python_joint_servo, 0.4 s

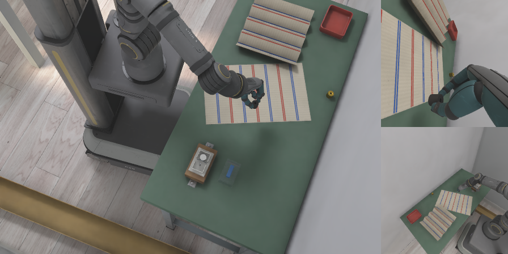R joints 19 -6 -12 119 -132 -50 59, 440 -108 93, 36 -23 -90, 57 82 2, 6, tips 12 25 105, 13 51 105, 5 37 54. Torso joints 353. Base. Camera 380 -620 1150, -9 34 -94, 96 27 1
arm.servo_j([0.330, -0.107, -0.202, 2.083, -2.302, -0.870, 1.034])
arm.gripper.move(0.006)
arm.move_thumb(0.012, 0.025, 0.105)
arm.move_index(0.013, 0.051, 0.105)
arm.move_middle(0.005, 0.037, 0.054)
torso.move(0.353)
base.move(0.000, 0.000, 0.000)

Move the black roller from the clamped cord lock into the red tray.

arm.servo_j([0.177, -0.026, -0.021, 2.007, -2.301, -0.709, 1.206])
arm.gripper.move(0.000)
arm.move_thumb(0.014, 0.039, 0.100)
arm.move_index(0.016, 0.038, 0.101)
arm.move_middle(0.005, 0.037, 0.053)
